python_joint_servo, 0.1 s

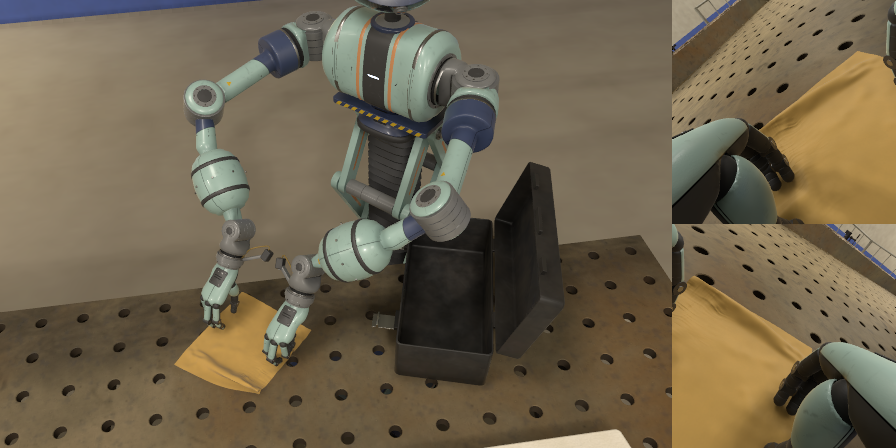R joints 85 17 -122 79 -137 45 -88, 641 -61 15, 2 1 -100, 100 6 2, 35, tips 15 22 124, 24 73 125, 6 72 125, -10 40 66. L joints 84 23 -120 84 41 -51 96, 630 111 15, 1 0 -100, -100 -8 -1, 36, tips 15 -22 124, 24 -72 125, 6 -73 125, -10 -40 66. Torso joints 465. Camera 1162 731 1212, -54 -45 -71, -61 79 -4
right.servo_j([1.484, 0.290, -2.135, 1.372, -2.393, 0.789, -1.539])
right.gripper.move(0.035)
right.move_thumb(0.015, 0.022, 0.124)
right.move_index(0.024, 0.073, 0.125)
right.move_middle(0.006, 0.072, 0.125)
right.move_ring(-0.010, 0.040, 0.066)
left.servo_j([1.469, 0.401, -2.100, 1.463, 0.708, -0.894, 1.679])
left.gripper.move(0.036)
left.move_thumb(0.015, -0.022, 0.124)
left.move_index(0.024, -0.072, 0.125)
left.move_middle(0.006, -0.073, 0.125)
left.move_ring(-0.010, -0.040, 0.066)
torso.move(0.465)

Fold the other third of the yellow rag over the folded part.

right.servo_j([1.478, 0.287, -2.136, 1.362, -2.392, 0.784, -1.541])
right.gripper.move(0.036)
right.move_thumb(0.015, 0.022, 0.125)
right.move_index(0.024, 0.072, 0.125)
left.servo_j([1.459, 0.397, -2.103, 1.451, 0.703, -0.888, 1.680])
left.gripper.move(0.037)
left.move_thumb(0.015, -0.021, 0.124)
